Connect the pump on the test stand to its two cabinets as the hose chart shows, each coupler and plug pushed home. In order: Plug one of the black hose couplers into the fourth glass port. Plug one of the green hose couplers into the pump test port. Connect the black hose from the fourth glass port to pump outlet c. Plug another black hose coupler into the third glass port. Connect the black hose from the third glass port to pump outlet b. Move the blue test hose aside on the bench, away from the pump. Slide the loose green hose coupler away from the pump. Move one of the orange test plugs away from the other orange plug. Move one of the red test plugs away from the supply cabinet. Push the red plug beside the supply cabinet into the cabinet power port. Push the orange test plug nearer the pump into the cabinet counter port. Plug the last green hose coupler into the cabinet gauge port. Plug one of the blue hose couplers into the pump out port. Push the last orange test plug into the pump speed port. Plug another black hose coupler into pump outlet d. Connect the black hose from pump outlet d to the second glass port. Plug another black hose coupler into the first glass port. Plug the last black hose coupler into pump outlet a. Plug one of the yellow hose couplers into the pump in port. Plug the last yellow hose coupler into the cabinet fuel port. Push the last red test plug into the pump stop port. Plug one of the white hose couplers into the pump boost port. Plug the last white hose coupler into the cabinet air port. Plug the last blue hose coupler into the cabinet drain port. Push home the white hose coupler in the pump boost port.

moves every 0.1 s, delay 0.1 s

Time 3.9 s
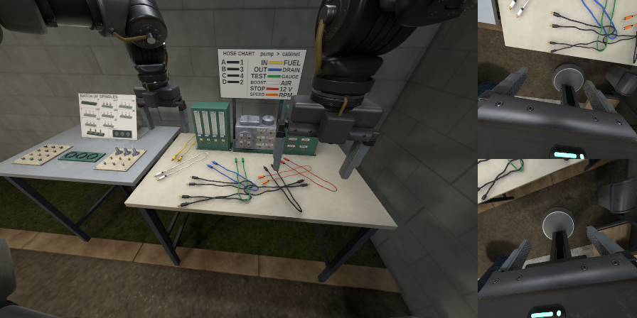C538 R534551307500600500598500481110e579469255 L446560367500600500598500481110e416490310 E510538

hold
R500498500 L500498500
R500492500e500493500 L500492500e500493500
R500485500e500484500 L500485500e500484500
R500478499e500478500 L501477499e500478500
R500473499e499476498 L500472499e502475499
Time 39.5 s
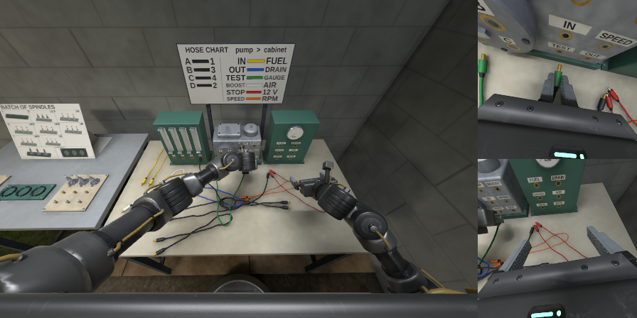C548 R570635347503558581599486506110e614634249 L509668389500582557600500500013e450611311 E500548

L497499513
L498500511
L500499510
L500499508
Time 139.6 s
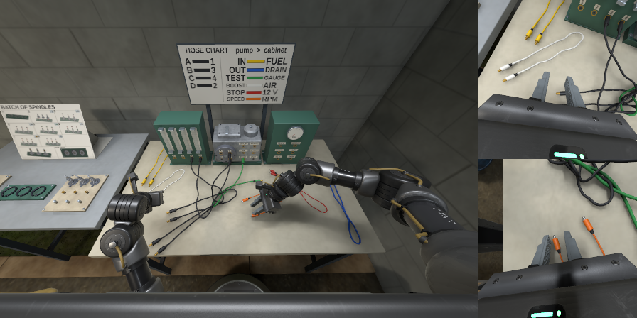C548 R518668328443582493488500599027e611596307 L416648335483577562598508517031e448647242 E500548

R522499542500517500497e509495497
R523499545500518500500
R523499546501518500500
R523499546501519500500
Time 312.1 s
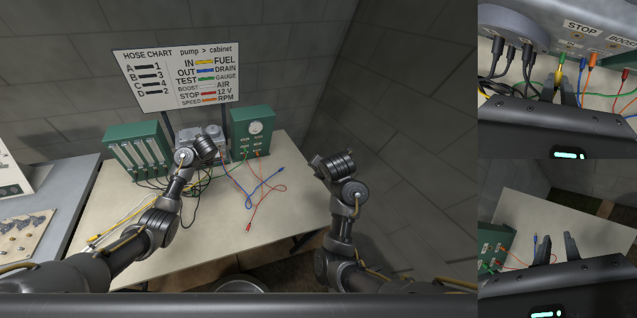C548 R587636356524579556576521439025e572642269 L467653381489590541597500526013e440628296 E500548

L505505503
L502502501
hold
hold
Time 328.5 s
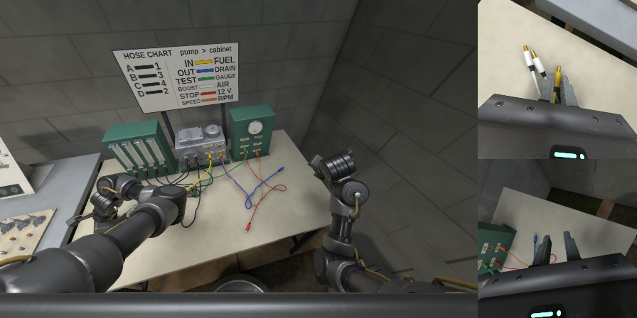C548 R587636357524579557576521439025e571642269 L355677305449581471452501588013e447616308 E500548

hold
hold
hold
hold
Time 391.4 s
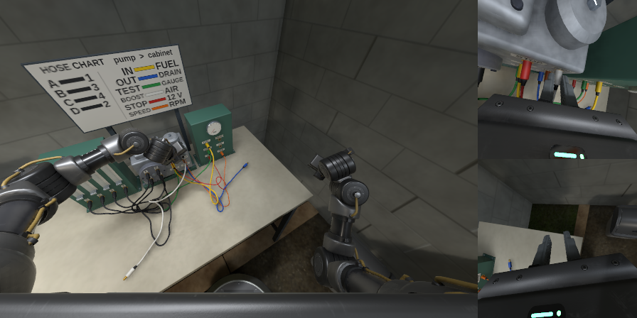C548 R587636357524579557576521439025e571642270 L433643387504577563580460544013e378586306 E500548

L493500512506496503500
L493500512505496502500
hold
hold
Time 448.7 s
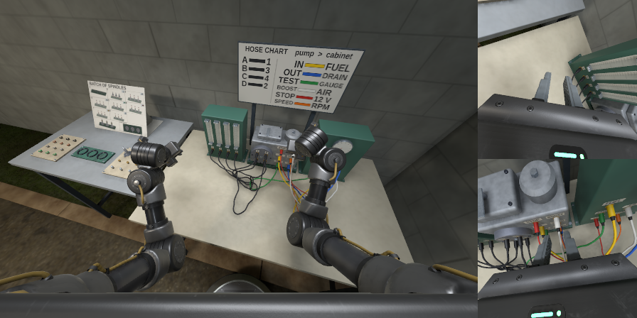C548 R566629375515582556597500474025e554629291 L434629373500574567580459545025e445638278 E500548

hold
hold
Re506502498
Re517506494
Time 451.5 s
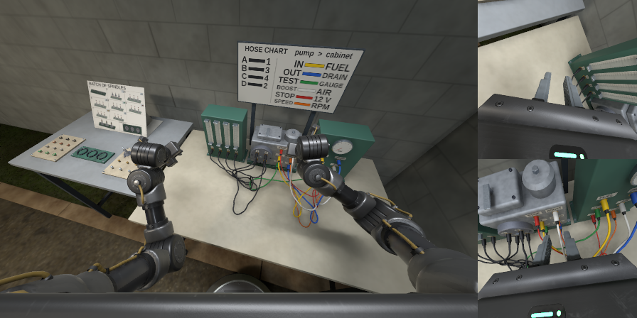C548 R564625367516579560597500474025e606616294 L434629373500574567580459545025e445638278 E500548

R489480458507500499500
R487481464506499499500e520467513
R490487475504499499500e517449526
R493493485502499500500e511434535
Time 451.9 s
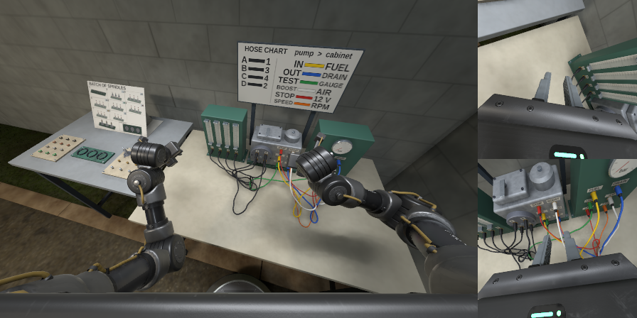C548 R559618351518572567597500474025e617605296 L434629373500574567580459545025e445638278 E500548

R497496489501500500500e503427537
R499495489501501500500e494431534
R499494489501501500500e488440528
R498494488501500500500e486451522
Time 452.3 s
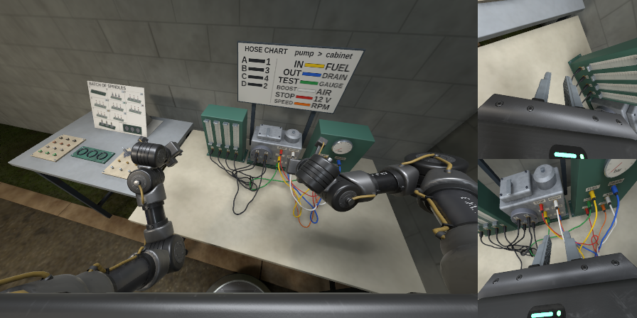C548 R557615345518570570597500474025e619578310 L434629373500574567580459545025e445638278 E500548

R498494489501500499500e483460517
R499496492e486474511
Re493488506
hold
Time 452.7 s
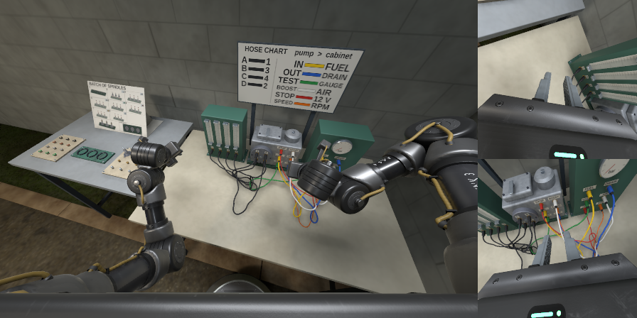C548 R557613341519568571597500474025e614562317 L434629373500574567580459545025e445638278 E500548

hold
hold
hold
hold
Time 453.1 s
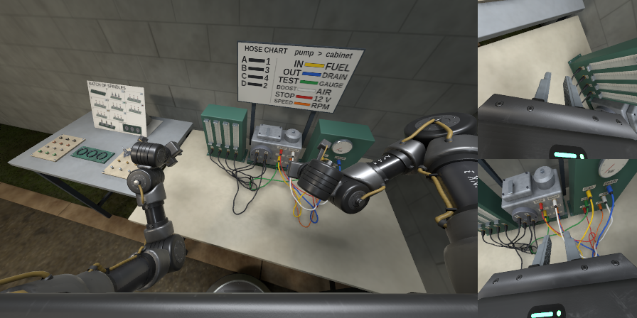C548 R557613341519568570597500474025e613561317 L433629373500574567580459545025e445638278 E500548

hold
hold
hold
hold
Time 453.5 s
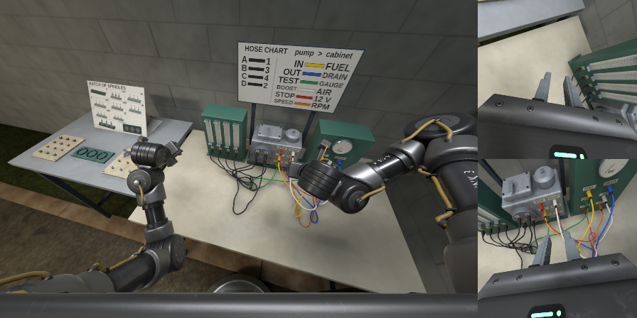C548 R557613341519568570597500474025e613561317 L434629373500574567580459545025e445638278 E500548

hold
hold
hold
hold
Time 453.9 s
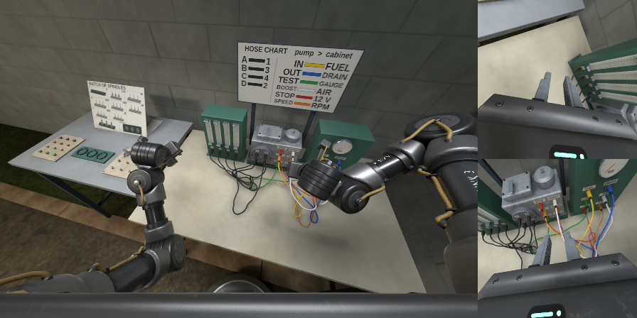C548 R557613341519568570597500474025e613561317 L434629373500574567580459545025e445638278 E500548

done
